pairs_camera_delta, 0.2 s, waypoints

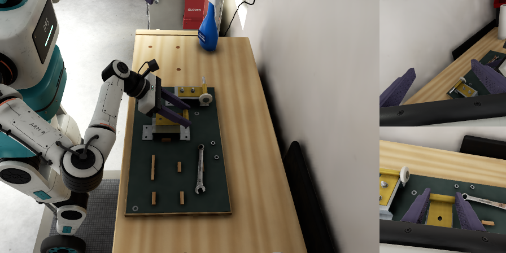R -13 -34 1038, 73 42 54, 4 76 -65, 56. L -80 -427 1011, 78 63 -4, -58 69 -44, 128. Base. Camera 1747, 5 -65 -76

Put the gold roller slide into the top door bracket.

R: position x=-1 y=+3 z=+2 rotation rx=+0.0 ry=-0.4 rz=+0.3 grip=-10 | L: position x=+0 y=+0 z=+0 | base forward=+0 left=+0 turn_left=+0.0
